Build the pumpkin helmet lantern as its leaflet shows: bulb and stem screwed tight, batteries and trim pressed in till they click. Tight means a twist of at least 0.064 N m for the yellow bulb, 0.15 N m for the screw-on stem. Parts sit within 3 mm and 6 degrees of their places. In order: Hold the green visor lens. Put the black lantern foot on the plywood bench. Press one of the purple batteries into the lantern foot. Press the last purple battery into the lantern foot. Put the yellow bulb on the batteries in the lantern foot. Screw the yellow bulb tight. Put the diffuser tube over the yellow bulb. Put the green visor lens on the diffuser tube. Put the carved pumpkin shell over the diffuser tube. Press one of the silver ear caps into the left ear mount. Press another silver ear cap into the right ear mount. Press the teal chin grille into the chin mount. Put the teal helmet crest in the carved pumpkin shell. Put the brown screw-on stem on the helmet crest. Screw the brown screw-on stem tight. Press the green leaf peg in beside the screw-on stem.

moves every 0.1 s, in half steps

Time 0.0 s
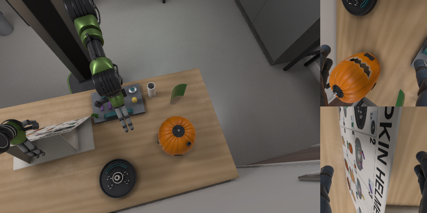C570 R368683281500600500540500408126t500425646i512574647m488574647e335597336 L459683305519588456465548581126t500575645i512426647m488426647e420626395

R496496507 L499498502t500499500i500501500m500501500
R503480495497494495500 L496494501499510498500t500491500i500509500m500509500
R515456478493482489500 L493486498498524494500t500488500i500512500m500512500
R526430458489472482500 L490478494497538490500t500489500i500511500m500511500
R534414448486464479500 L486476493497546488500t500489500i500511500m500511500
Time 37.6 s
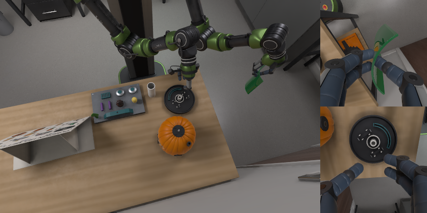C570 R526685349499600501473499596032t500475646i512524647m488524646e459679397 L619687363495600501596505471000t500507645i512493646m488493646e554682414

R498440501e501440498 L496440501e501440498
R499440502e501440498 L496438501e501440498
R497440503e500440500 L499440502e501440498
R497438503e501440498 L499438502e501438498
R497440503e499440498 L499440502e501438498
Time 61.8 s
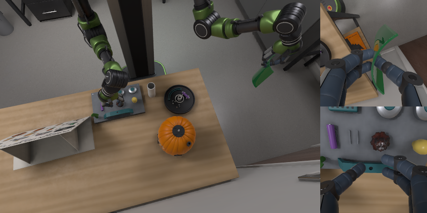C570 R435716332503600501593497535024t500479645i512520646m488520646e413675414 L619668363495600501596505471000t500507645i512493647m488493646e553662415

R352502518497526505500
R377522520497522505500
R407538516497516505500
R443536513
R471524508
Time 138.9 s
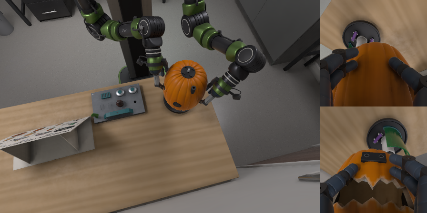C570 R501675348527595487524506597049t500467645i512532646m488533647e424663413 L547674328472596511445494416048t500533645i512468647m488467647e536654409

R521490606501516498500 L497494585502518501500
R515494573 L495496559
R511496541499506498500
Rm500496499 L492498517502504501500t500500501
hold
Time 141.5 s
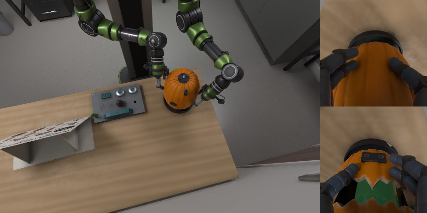C570 R503712363526595486531506595048t500467645i512532646m488532647e414664420 L547711339473595514439494421048t500533646i512468647m488468647e531659421

R505508497 L495514503
R505512497 L495516503
R506512498 L495516503
R504514499 L493516504
R504514499 L493518506t500499500m500506498
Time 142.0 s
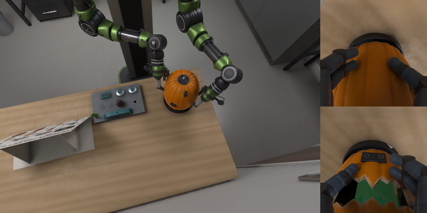C570 R503715362526595486531506595048t500467645i512532646m488532647e414664420 L547714339473595514439494421048t500533646i512468647m488468647e532659421

R504514499m500496499 L493518506
hold
Lm500506499
Rt500501501 Lt500498500
Rm500496500
hold
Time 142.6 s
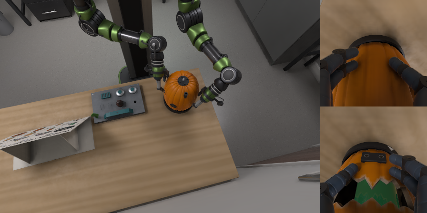C570 R503717362526595486531506595048t500467646i512532646m488532646e414664420 L548717339473595514439494421048t500533646i512468647m488468646e532659421

Rt500501500
R502498499 L495500503
R493498504 L504500499m500506500
R482494511 L513496495
R475470515t500501499 L522470490
R469440516m500499500 L528438487
R465402517t500500499m500502500 L529400484t500501500m500497500
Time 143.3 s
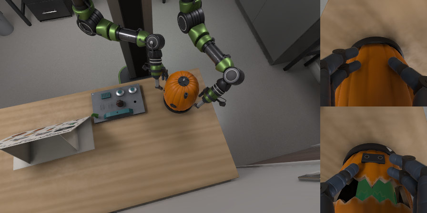C570 R500714364527595485531506595046t500468645i512532646m488529646e411664421 L550714337473595514438494421044t500532646i512468647m488473646e533658419

R464376520t500499500m500503500 L531374484m500495500
R464364520 L533362483
R466370519 L531368484
R475404515 L522404490
L511442495
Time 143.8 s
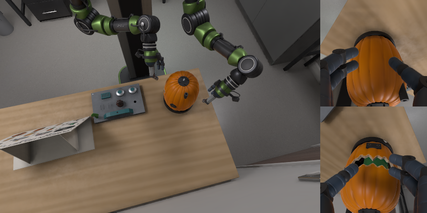C570 R495691367527595485531506595048t500467645i512532646m488531646e408664422 L556691334473595514439494421047t500533646i512468647m488468646e538655413

hold
R497490503 L500490500
hold
hold
R495516481500486500500 L501516520500484500500
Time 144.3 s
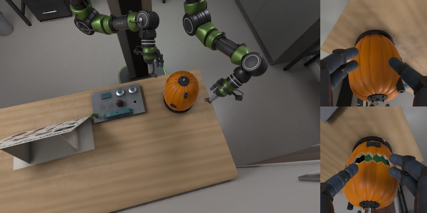C570 R494688367527595485531506595048t500467645i512532646m488532646e408664422 L557688334473595514439494421047t500533646i512468647m488468646e539654412

R492534461500470500500 L504534540501468502500
R490550445500456500500 L505552559501456502500
R493556440499450498500 L503556565500450500500
R496558439499448498500 L499558566500448500500
R500558438499448498500 L494558566499448498500
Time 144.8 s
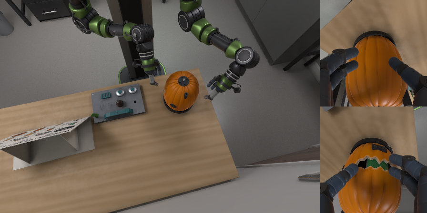C570 R493696359529595493507505600048t500467645i512532646m488532646e406664424 L558696342469595507460494408047t500533646i512468647m488468646e533660424

R507558438499448498500 L491558562500448500500
R510554442498450499500 L488556559500450500500
R507540457497464497500 L489540544500462500500
R504524474
hold
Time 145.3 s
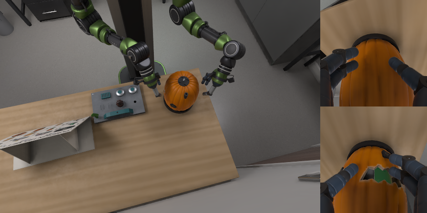C570 R495706349531595502478505597048t500467645i512532646m488532646e409664422 L556706352468595498488494401047t500533646i512468647m488468646e524664439

L497502505
R498500501500498500500
hold
hold
hold
